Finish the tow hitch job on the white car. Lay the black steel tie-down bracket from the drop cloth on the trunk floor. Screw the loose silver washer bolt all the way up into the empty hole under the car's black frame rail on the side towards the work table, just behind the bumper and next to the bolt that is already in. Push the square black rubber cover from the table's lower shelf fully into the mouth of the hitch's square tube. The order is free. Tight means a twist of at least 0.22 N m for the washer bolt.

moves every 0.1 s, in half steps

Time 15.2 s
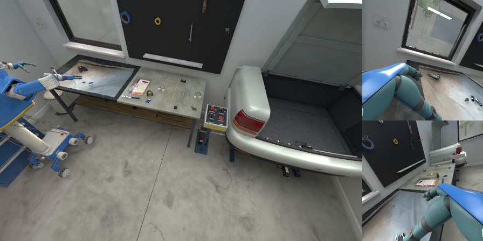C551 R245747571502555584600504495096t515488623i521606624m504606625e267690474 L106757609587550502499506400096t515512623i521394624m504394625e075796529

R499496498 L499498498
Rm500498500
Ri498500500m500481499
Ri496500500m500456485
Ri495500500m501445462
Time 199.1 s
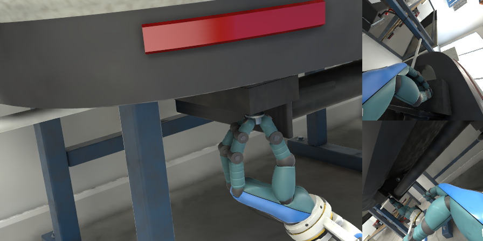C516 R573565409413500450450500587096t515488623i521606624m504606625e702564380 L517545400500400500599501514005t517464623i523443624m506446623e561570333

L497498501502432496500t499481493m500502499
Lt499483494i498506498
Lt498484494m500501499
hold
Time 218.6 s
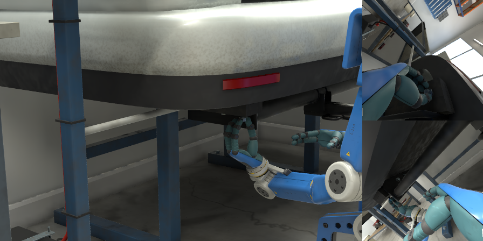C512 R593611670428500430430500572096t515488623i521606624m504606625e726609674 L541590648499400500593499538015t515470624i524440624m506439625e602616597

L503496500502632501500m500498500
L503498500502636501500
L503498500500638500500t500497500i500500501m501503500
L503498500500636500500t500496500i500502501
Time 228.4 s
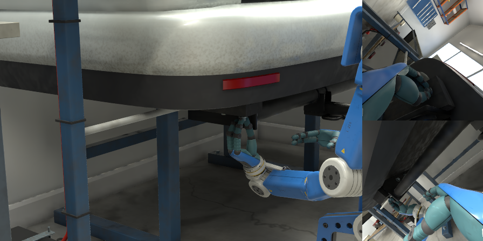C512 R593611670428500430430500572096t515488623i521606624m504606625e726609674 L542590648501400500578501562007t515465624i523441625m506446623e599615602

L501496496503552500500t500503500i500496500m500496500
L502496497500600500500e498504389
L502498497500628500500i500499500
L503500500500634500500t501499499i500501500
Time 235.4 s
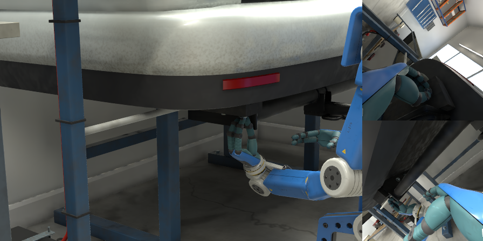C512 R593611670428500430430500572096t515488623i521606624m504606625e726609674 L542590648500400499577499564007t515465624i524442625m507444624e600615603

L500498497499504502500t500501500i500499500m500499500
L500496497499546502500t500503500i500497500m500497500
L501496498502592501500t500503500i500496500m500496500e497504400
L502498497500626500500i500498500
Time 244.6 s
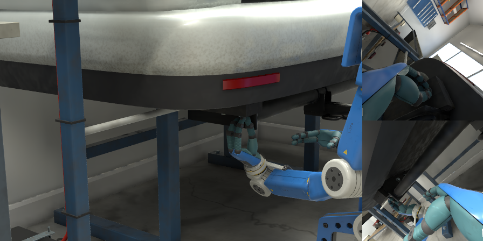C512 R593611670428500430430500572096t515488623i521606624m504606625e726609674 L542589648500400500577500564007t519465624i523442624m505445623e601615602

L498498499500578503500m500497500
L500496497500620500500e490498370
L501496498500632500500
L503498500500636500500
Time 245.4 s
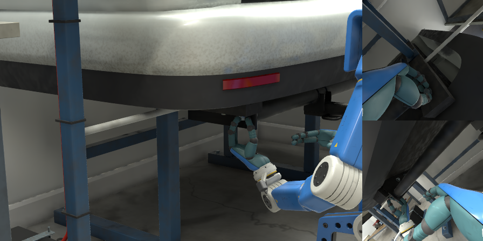C512 R593611670428500430430500572096t515488623i521606624m504606625e726609675 L542589648500400499570501428014t516469624i524440625m506441625e583603563

L501496498497556500500t500486497i499504498m500504498
L501496498500486500500t502478493i498508497m499509496
L499496502500424500500t502483494i499506498m500507497
L500496503502380501500t503482493i499507497
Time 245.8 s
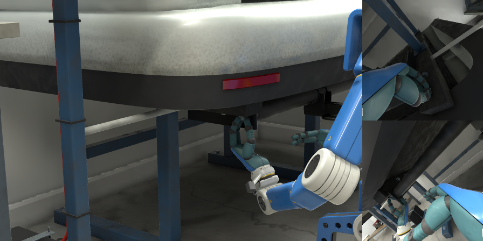C512 R593611670428500430430500572096t515488623i521606624m504606625e726609675 L542589648500400500566500425007t516464623i523442624m506444623e582602562

L499496502500366500500t502480492i499509497m500506497
L497498500500364500500t501479491i498510496
L497498500500362497500e564546635
L496498499501362498500
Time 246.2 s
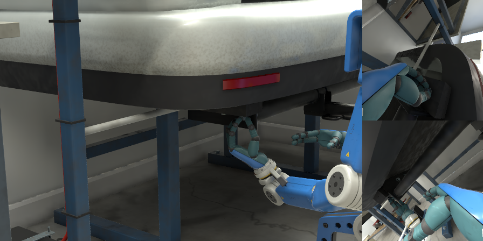C512 R593611670428500430430500572096t515488623i521606624m504606625e726609675 L542589648501400500600501500006t517464623i523441624m506444623e598614581

L496498499501362498500t500481493i499509497m500505498
L497498500501394498500t500491497i500504499m500502499
L498498499502440497500t500500499i500499500m500499500
L498498499501510498500t500502500i500497500m500497500
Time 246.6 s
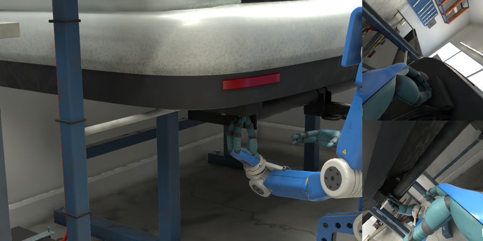C512 R593611670428500430430500572096t515488623i521606624m504606625e726609675 L542589648501400500578501563008t518465623i524441625m506445623e600615602

L498498499501574498500
L501498498498616499500
L502498497498632499500i500501500m500499500
L502498497498636499500
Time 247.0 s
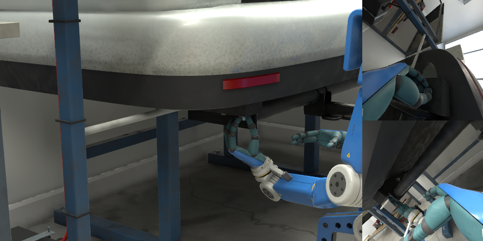C512 R593611670428499430430500572096t515488623i521606624m504606625e726609675 L542589648501400500600501507013t517468624i524439624m506442623e599615584

L501498498500636500500t499501500i500499501m500498502e419444367
L501498498500634500500t498502501i500502501m500500502
L501498498500634500500t499496500i500501500m500499501
L501496498497600500500t501484496i499506498m500505498
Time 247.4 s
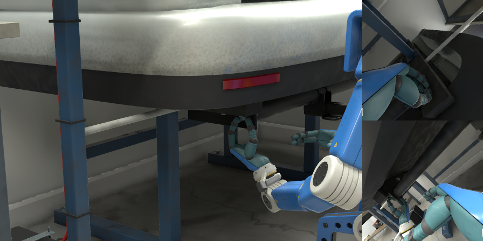C512 R593611670428500430430500572096t515488623i521606624m504606625e726609675 L542589648500400499569500428013t515468624i524440625m506441625e583603563

L501496498497556500500t502475491i498510496m499510495
L500496500500486500500t503476490i498510496m499510495
L499496502502424501500t503477491
L498496503502380501500i499510496m500509496
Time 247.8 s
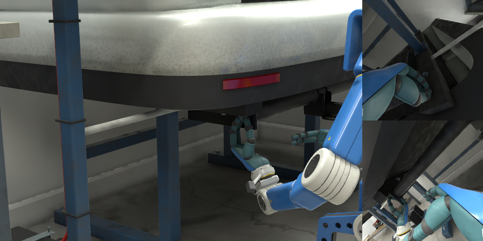C512 R593611670428500430430500572096t515488623i521606624m504606625e726609675 L542589648500400500565500424007t515465624i523442624m505443623e582602561

L498496503500364500500
L499496502500360500500m500507497
L497496500501360498500t502478491i498508497
L496496499501360498500t502480492m500506497
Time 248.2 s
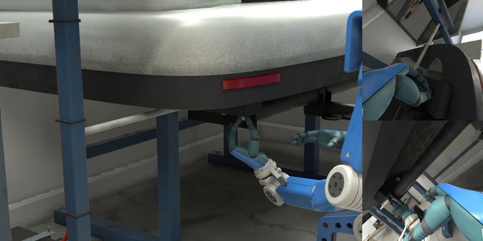C512 R593611670428500430430500572096t515488623i521606624m504606625e726609675 L542589648501400501600501500007t515465624i524443624m506444624e599614582

L497496500501364498500t502481493i498507498m500505498
L498498499501396498500m500504498
Lt501482493i499507498
L500498497501480498500t500483494m500503499
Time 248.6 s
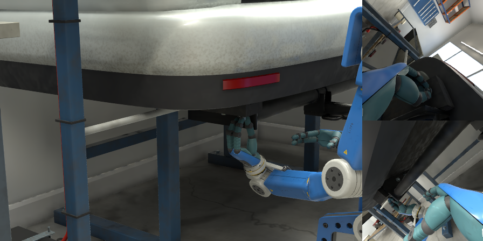C512 R593611670428500430430500572096t515488623i521606624m504606625e726609675 L542589648501400501579501561007t517465624i523442625m506445623e601615602

Lt499485494m500502499
Li499507497
Lt500486495i499507498
L500498497
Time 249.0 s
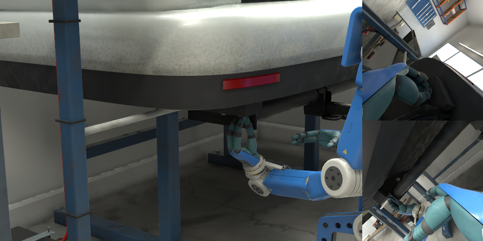C512 R593611670428500430430500572096t515488623i521606624m504606625e726609675 L542589648501400501578501563006t515464623i524442625m506445623e601615603

Lt502483494i498508497m500503499
hold
Lt502484495m500504499
L500498497501496498500t501492498i499504499m500502500
L501498496502492497500t500501500i501500500m500499500
L501498496502522497500t500502499i501497500m500497499e503504472
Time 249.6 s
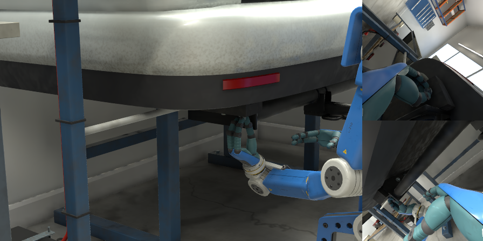C512 R593611670428500430430500572096t515488623i521606624m504606625e726609675 L541589648500400500577500564009t514466624i524442625m506444624e601615603

L501498496501570498500t500503499i500496500m500496499
L502500497501614498500i500497500m500497500
L502500497501630498500t501500500
L503500500500634500500
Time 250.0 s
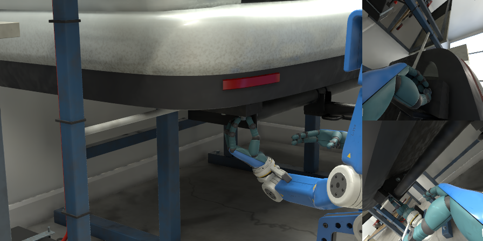C512 R593611670428500430430500572096t515488623i521606624m504606625e726609675 L542589648500400499600500499014t514469623i524438625m506441623e600615584

L503498500500634500500t501501501i500499501m500497502
L503498500500636500500t501497501i500503501m500501502
L502498497500634500500
L500498497502606501500t500498500i500502500m501500500
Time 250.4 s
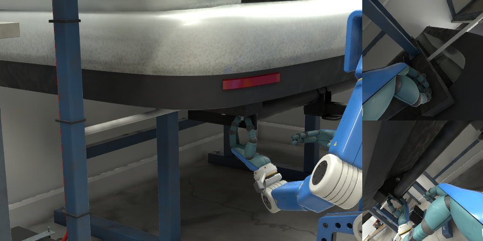C512 R593611670428500430430500572096t515488623i521606624m504606625e726609675 L542589648499400499563500423012t515467624i524440626m506439626e585604562

L500496497502560501500t501494498i499503499m500503498
L500496500500492500500t501486495i498507497m499508496
L500496500499428502500
L502496501500384500500t502487495m499509496e591572563
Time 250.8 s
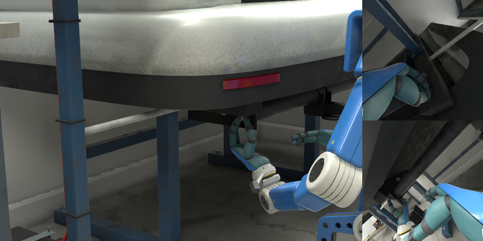C512 R593611670428500430430500572096t515488623i521606624m504606625e726609675 L542589648500400499572500431009t516464623i523443625m506439625e583602561

L500498500500366500500t501485495i499506498m500510496
L500498500498366499500
L500498500498366499500
L500498500500364497500t500485495
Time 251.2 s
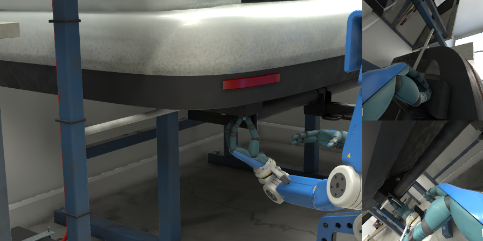C512 R593611670428500430430500572096t515488623i521606624m504606625e726609675 L542589648500400500599500511008t516465624i523443624m506440626e599614581

L498496499501366498500t499486495i499504498m500509496
L500498500500394497500t500493498i500502499m500504498
L500498500500438500500t500499500i500499500m500499500
L498498499500508500500t500502500i500497500m500497500
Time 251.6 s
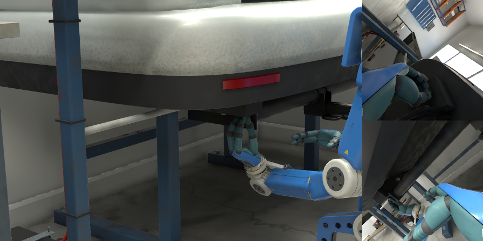C512 R593611670428500430430500572096t515488623i521606624m504606625e726609675 L542589648499400500576499565009t517466624i523443624m506440625e602615603

L498496499502572501500t500503499i500497500m500496500
L498496499502616501500t499502499e491500376
L501496498502632501500
L503498500500636503500
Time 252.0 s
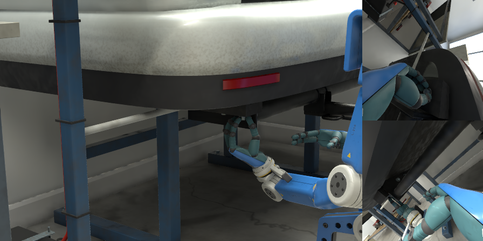C512 R593611670428499430430500572096t515488623i521606624m504606625e726609675 L542589648499400499600499499016t516469623i523440624m506437625e600615585

L503498500500636503500t499502501i501498501m500501500
L503498500499634502500i501501501m501504500
L501498498499634502500i500502501
L501498498500606500500t500496499i499501499m500501499
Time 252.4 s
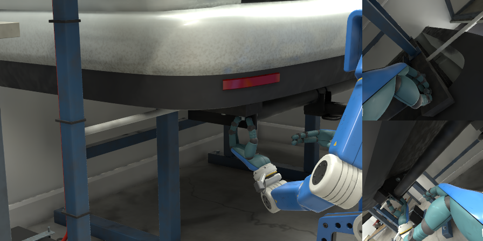C512 R593611670428500430430500572096t515488623i521606624m504606625e726609675 L542589648499400499564500423016t515471624i524440625m507439626e585604563

L501496498500562500500t501486496i499504498m499505497
L501496498500494500500t502478493i499508497m499509496
L500496500500430500500
L500498503500384500500t502487496i499507498m500504499
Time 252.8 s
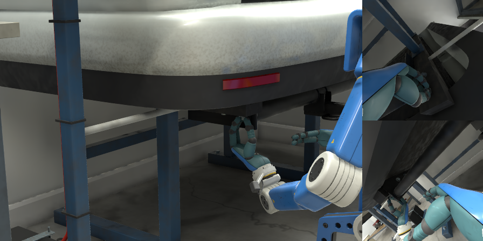C512 R593611670428500430430500572096t515488623i521606624m504606625e726609675 L542589648499400499572500431007t516464623i524442625m506443623e582602561

L499498502498366499500
L497498500498364499500t500485495i498509497m500504499
L497498500500366497500t500482493i498510496m500505498e563544632
L497496500500366497500t500479492i498510496m500505497
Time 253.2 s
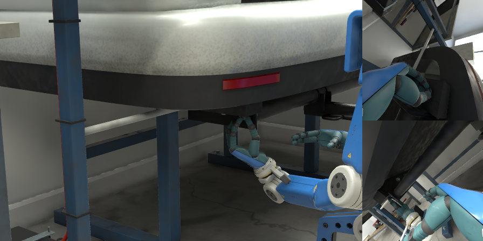C512 R593611670428500430430500572096t515488623i521606624m504606625e726609675 L542589648500400500599500511006t517464623i524443624m506445623e600615582

L498496499500366497500t500480492
L498498499500392497500t500490497i499504499m500502499
L498498499501438498500t500501500i500499500m500499500
L497498498502506501500t499503500i500497500m500497500
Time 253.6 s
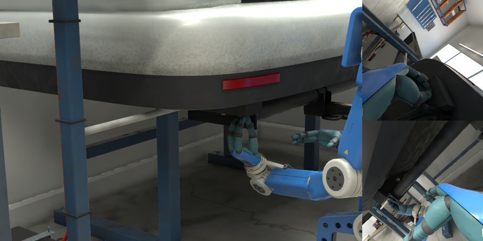C512 R593611670428500430430500572096t515488623i521606624m504606625e726609675 L542589648498400500576499564008t518466624i524442625m506444623e602615602

L498496496500570503500t499503500
L501496498500616503500
L503498500502632501500
L503498500502638501500
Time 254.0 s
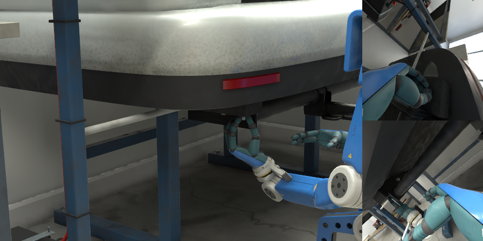C512 R593611670428500430430500572096t515488623i521606624m504606625e726609675 L542589648500400499600500500013t517468624i524440624m506442623e601615585

L501498498502638501500t499500500i500498501m501497502
L503498500500636500500t498499501e401428381
L503498500500634500500t499490497i499503499m500502499
L501496498499606502500t501480493i498510497m499509496
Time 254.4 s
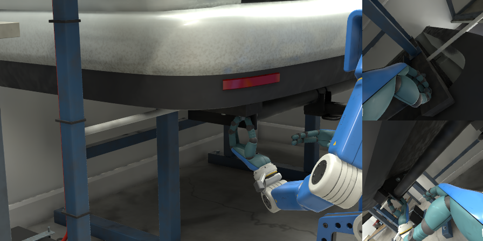C512 R593611670428500430430500572096t515488623i521606624m504606625e726609675 L542589648499400499564500423010t515465623i523440624m506441624e584604563

L500496497499560502500t502477491i498512496m499511495
L498498499499492502500
L499498502500428500500t505479492
L499496502502384501500i498510496m500508497
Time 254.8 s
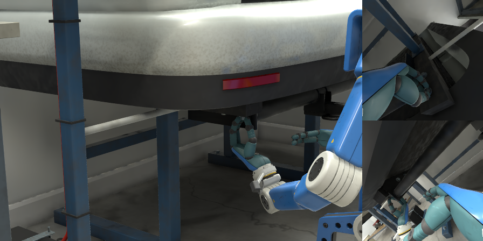C512 R593611670428500430430500572096t515488623i521606624m504606625e726609675 L542589648499400500572500431006t515464623i523441624m506445623e582602561

L497496500500366500500t504478491i498511496
L496498499500364500500t502478491
L497498498500364497500
L497498498500364497500
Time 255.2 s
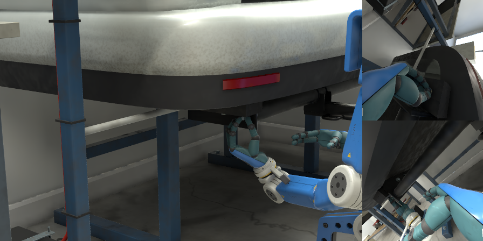C512 R593611670428500430430500572096t515488623i521606624m504606625e726609675 L542589648500400500600500510006t516464623i523442624m506445623e599614581

L498496496501362498500
L500498497501392498500t501479492i499510497m500505498
L500498497501440498500t501480492i499509497m500504498
Lt501481493
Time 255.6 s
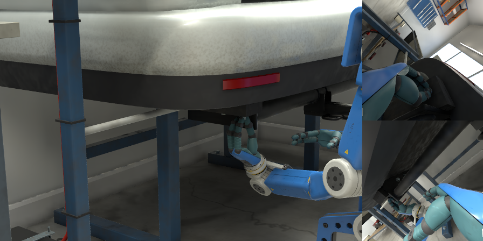C512 R593611670428500430430500572096t515488623i521606624m504606625e726609675 L542589648499400500578499563006t516464623i523442625m506445623e602615603

Lt500483494i499508497m499504498
Lt500485495m499503499
Lt500486495i499506498m500502499
Lt500487495m500501499
hold
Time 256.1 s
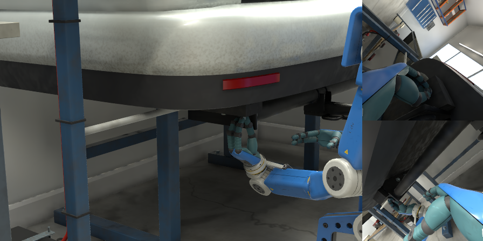C512 R593611670428499430430500572096t515488623i521606624m504606625e726609675 L542589648499400500577499564006t515464623i523442625m506445624e602615603

Lt500486495m500502499
Lt501482493i499508497m500504498
Lt501488496i499505498m500503499
L501498496502496501500t500497500i500501500m500501500
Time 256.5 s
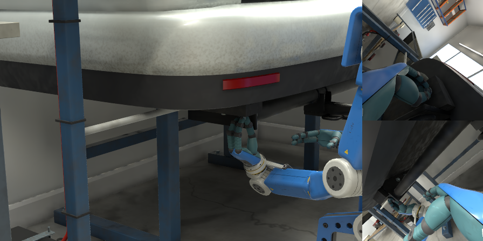C512 R593611670428500430430500572096t515488623i521606624m504606625e726609675 L542589648499400500577499564006t515464623i523442625m506445623e602615603

L501498496502510501500t500502500i500498500m500498500
L501496496502554504500t500503500i500497500m500496500
L501496496500600503500i500497500m500497500e495504389
L502498497500628503500i500499500
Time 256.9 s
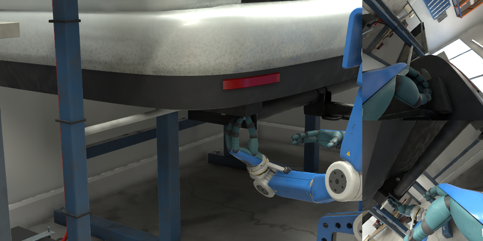C512 R593611670428499430430500572096t515488623i521606624m504606625e726609675 L542589648501400499592500539014t514469624i523439625m506442623e602616594

L504500498500636500500
L503498500500636500500
L503498500499634502500t500496501i500503501m500497502
L501498498499634502500t501500500i500498500m500498501
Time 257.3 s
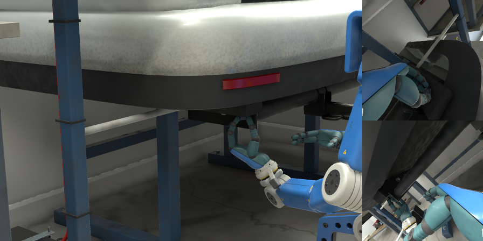C512 R593611670428500430430500572096t515488623i521606624m504606625e726609675 L542589648500400499589501454013t515468624i523439625m506441624e591609569

L501498498499620502500t501492498i500503499m500503500
L501496498499580502500t502482494i499508497m500510497
L501496498500524500500t503475490i498512496m500513494
L500496500500452500500t503478491m499511495
